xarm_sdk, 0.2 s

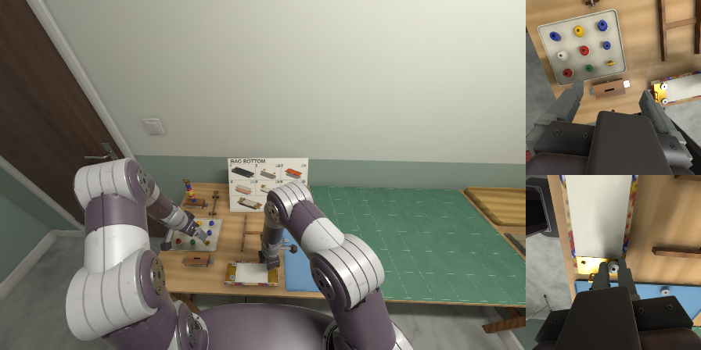R 354 -16 55, 0 -1 -100, 96 26 -1, 18. L 416 296 189, 23 -10 -97, -38 -92 1, 94. Base. Camera 25 4 890, 72 2 -69, 3 -100 0
right.set_servo_cartesian([354.0, -16.1, 54.7, -179.6, 0.3, 105.2])
right.set_gripper_position(161)
left.set_servo_cartesian([416.3, 296.2, 189.4, 179.6, -14.4, -22.5])
left.set_gripper_position(850)
base.move(0.0, 0.0, 0.0)

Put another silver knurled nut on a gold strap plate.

right.set_servo_cartesian([353.9, -16.3, 50.1, -179.6, 0.3, 104.3])
right.set_gripper_position(0)
left.set_servo_cartesian([416.1, 296.1, 189.5, 179.6, -14.4, -22.5])
base.move(0.1, 0.0, 0.0)
